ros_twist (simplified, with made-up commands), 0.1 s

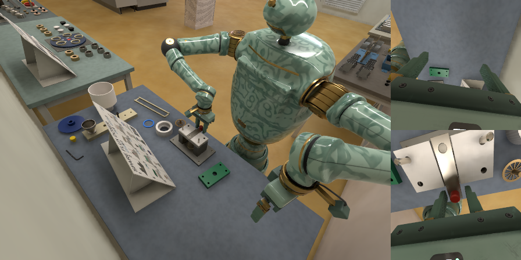R 326 -98 104, 0 0 -100, 26 -97 0, 38. L 435 388 329, 0 1 -100, 100 0 0, 110. Base. Camera 730 436 792, -39 -57 -73, -86 50 7

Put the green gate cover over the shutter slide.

right_twist: {linear: {x: -0.003, y: -0.002, z: 0.062}, angular: {x: 0.00, y: 0.00, z: 0.00}}
right_gripper: {position: 0.038}
left_twist: {linear: {x: -0.019, y: -0.069, z: -0.054}, angular: {x: 0.00, y: 0.00, z: -0.23}}
left_gripper: {position: 0.084}
cmd_vel: {linear: {x: 0.000, y: 0.000}, angular: {z: 0.00}}
